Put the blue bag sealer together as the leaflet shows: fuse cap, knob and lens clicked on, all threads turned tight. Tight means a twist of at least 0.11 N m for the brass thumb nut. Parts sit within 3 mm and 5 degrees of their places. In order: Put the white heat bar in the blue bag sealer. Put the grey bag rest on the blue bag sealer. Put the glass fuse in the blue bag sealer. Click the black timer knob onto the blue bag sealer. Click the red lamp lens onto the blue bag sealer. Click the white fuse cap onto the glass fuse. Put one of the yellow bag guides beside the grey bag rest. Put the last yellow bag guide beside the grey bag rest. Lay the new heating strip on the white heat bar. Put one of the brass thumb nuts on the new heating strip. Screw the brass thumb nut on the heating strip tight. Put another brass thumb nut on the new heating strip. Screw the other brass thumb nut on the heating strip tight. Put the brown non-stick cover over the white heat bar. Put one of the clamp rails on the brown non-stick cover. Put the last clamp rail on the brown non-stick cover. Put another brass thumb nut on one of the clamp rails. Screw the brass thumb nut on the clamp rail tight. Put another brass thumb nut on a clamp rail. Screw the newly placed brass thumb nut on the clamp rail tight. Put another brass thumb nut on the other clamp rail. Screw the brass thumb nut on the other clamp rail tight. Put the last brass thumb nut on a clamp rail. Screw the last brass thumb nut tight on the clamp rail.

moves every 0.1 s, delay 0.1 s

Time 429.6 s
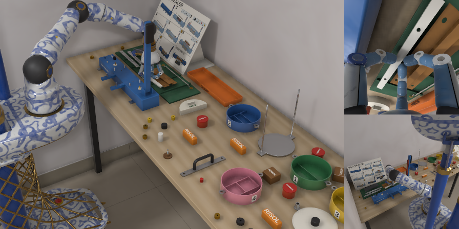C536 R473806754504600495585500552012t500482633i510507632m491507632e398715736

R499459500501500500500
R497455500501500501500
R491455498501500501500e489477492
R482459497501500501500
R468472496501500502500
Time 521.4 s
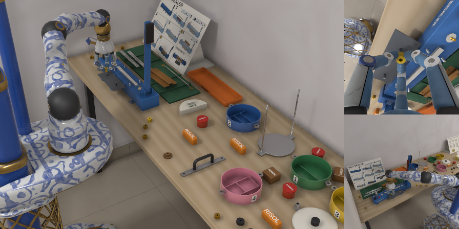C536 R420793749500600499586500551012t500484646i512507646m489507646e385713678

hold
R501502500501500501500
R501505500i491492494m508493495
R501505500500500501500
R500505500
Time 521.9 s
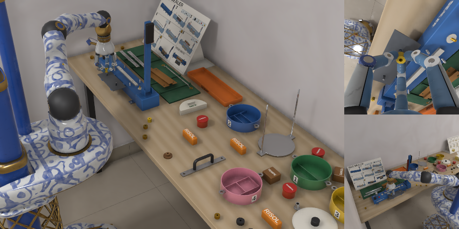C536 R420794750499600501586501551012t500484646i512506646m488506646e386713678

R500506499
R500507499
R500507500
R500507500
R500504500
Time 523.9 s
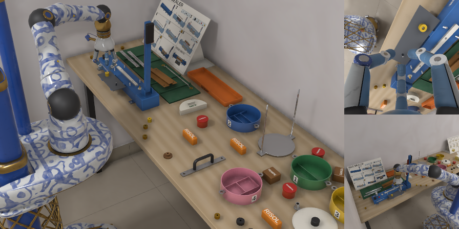C536 R424779726498600502586501552028t500478646i519511646m481511646e378692664

R508500446e492475473
R508500446e495476473
R507501446e498477472
R508501447e501479472
R512500447e504480474
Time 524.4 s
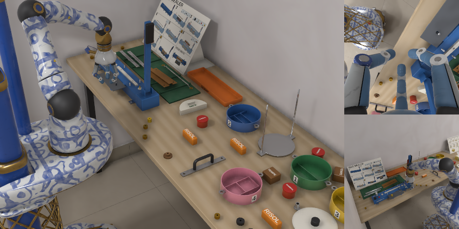C536 R428779697499600502586500552028t500478646i519511646m481511646e376678647

R517500450e509482478
R524501453e514485484
R533501459e519489492
R540500467e523494502
R547500478
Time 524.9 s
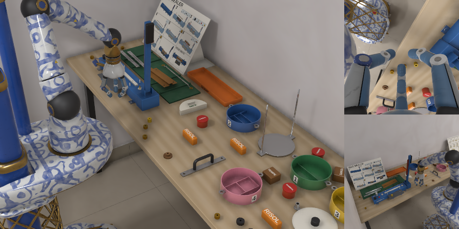C536 R444779673498600501586501552028t500478646i519511646m481511646e386670640

R551500490499500499500
R552502502499500498500
R548507512e529519534
R538523514e528525535
R526539511e526526531
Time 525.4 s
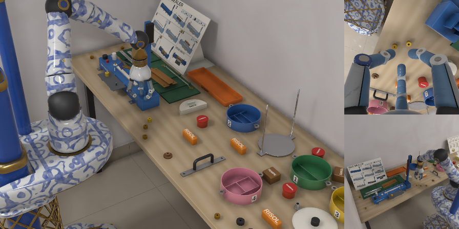C536 R470784675499600500586501552028t500478646i519511646m481511646e404678656

R514544506e521524525
R506542502e515520519
R502531500
R500519500
R499509500
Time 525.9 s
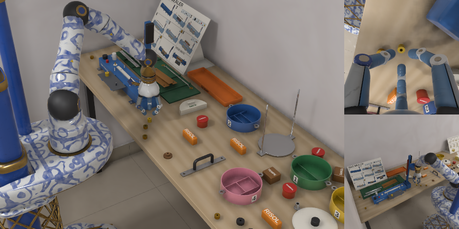C536 R474804677499600500586501552028t500478646i519511646m481511646e412689666

hold
hold
hold
R500504500t500501499i498499499m502499499
R500510499t500505498i494496497m506496497
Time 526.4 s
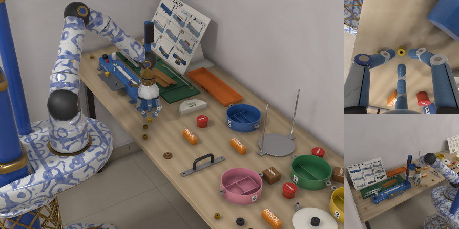C536 R473805677500600500586500552027t500478646i519511646m481511646e413689666

R501513499t500501500i499499500m502499500
R501513500t500504499i495497498m505497498
R500511500t500507497i491495496m509495496
R500508500t500498501i502501501m498502501
R500504500t500496502m495503503
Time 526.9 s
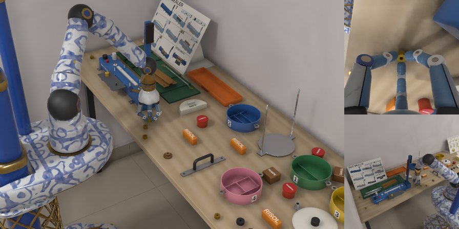C536 R474811676500600500586500551014t500484644i513507644m488507644e416692668

Rt500495503i506504504m493504504
Rt500498501i503502502m497502502
Rm499501500
Rt500504500i497498500m503498500
Rt500506500i495497500m505497500
Ri495497500m505497500
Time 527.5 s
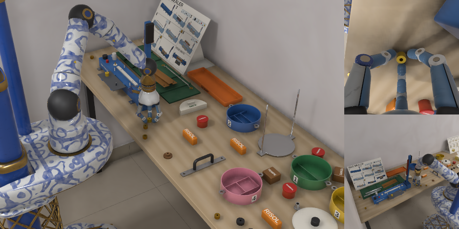C536 R474812676500600500586500551023t500481647i517510647m483510647e416692668

Rt500506499i494497499m505497499
Rt500506499i494497499m506497499
Rt500502499i497498498m503498498
Rt500504498i493495496m507496496
Rt500508495i489493493m511493493
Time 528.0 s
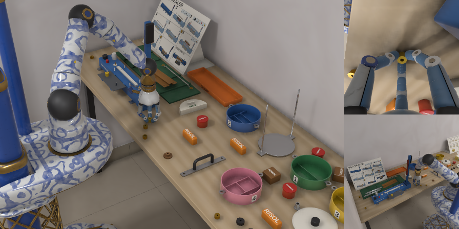C536 R474812676500600500586500552014t500486647i513508647m487508647e416692668

R500499500t500509495i488493493
R500491500
R500480500t500508496
R500466499e485484490
R500455500
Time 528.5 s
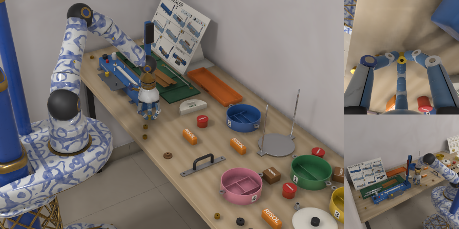C536 R474805676500600501586500552012t500486646i513507646m488507646e412688665

R499451499
R496451498
R485461497e478481478
R473474498e473485480
R463487508e471490484
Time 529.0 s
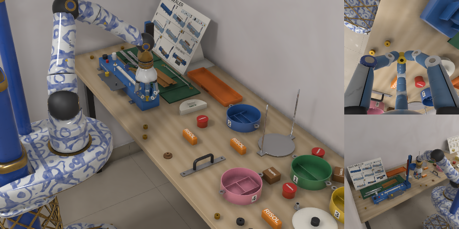C536 R469781675500600501586499552012t500486646i513507646m488507646e401676652

R457496519e470496490
R455499525e470500493
R455500526e472503495
R456500527e474504496
R457500529e476506498
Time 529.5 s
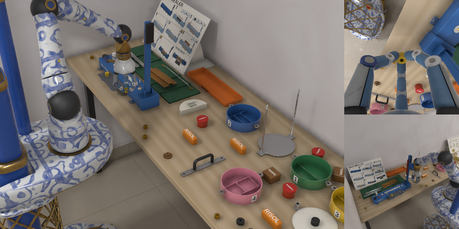C536 R445779687501600500586499552012t500486646i513507646m488507646e384676648

R462500534e480510504
R469500539e485514510
R482500545e494518520
R495500549e503522528
R507504550e511526532
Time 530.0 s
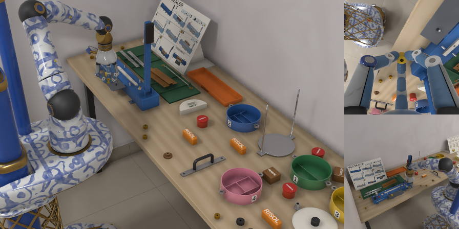C536 R428779708500600499586500552012t500486646i513507646m488507646e377685656

R513510547e517528533
R513521536e516527529
R509530523e511524522
R506526511i489493494m511495494
R503517503
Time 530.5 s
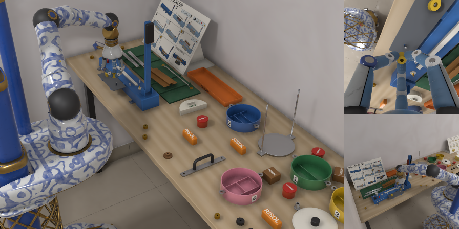C536 R432790728500600499586501551012t500486646i513507646m488507646e383699670

R502508500
hold
hold
hold
R500500499
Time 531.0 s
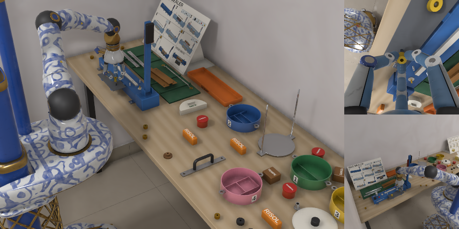C536 R433793728500600500586500552012t500486646i513507646m488507646e384699671

hold
R501501500
R502503500501500501500
R501505500
R501504500
R500505500
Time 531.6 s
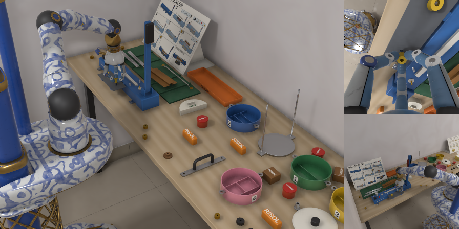C536 R433795728499600501586501552012t500486646i513507646m488507646e385700671

R500507499
R500507499
R500507500
R500506500m510494495
hold
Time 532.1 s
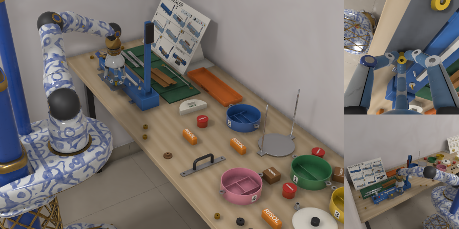C536 R433798728499600501586501552012t500486646i513507646m488507646e385701672

hold
hold
R500500500500499500500t500504498i494497497m505497497
Rt500501500i499500500m501500500
R500499500t500499500i501500500m499501500
R500497500t500498500i501501500m499501500
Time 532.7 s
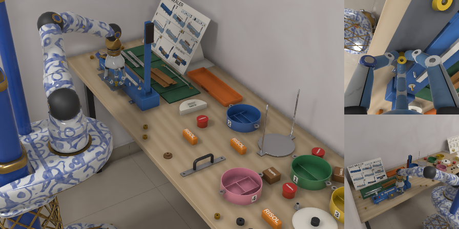C536 R433799728499600501585501552014t500485647i514508647m487507647e385701672

R500492500t500498499i502501499m498501499
R500486500t500497500i502501500m498501500
R501474500500495500500t500498500i502501500m498501500e500489493
R503465501499488500500m498501500e502487492
R508469504499482500500t500499500i501501500e509490496
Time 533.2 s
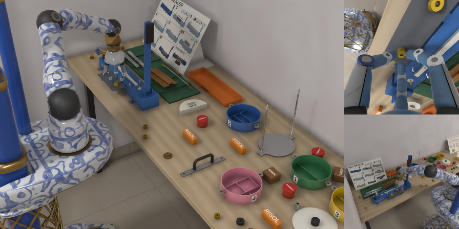C536 R434789728499600501582500557020t500482646i516509647m485509646e385696669

R515479507499478499500
R515490508499483499500
R511496506500491500500
R506499503500496500500
hold
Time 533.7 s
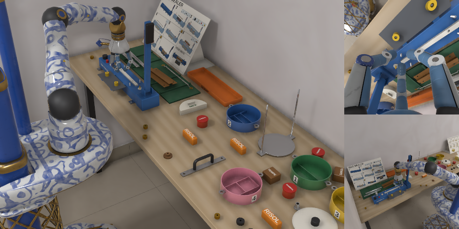C536 R440781731499600500563501578022t500481646i517510647m484509646e391696670

hold
hold
Rt500496502i503502501m497502502
Rt500481506i516509505m484509506
Rt500464505i535520505m465520505
Rt500447500i545526500m455526500
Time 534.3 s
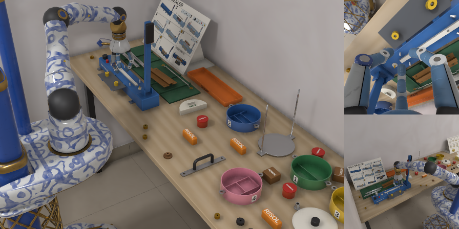C536 R440781731500600500563501578057t500463652i532518652m469518652e391696670

Rt500457495i539523495m460523495
Rt500474494i524514494
Rt500489496
hold
hold
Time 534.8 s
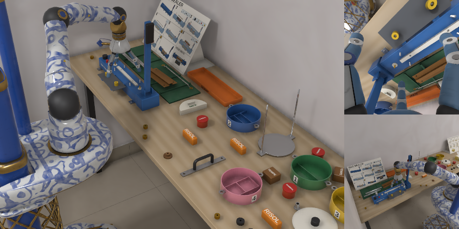C536 R440781731500600500563501578142t500418647i570541647m429541647e391696670

R506496500t500505501i498499500m502499500
R514492500t500515500i493496500m507496500
R530494500t500513500i490494500m510494500
R545497500t500509499i491495499m509495499
R549500500t500505499i491495499m508495499e532513510
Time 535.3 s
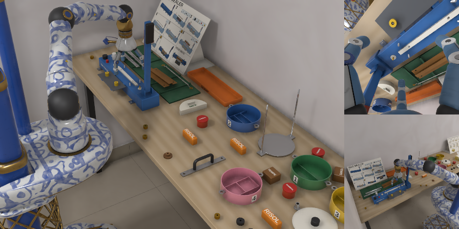C536 R453779731499600499563501578123t500432647i561535647m439535647e400697673

R544500500t500504500i491494500m509495500e530514508
R531500500t500505500i490494500m510494500
R520500500t500506500i489494500m510494500
R509500500t500507500i490494500m510494500
Rt500508500i490494500m510494500
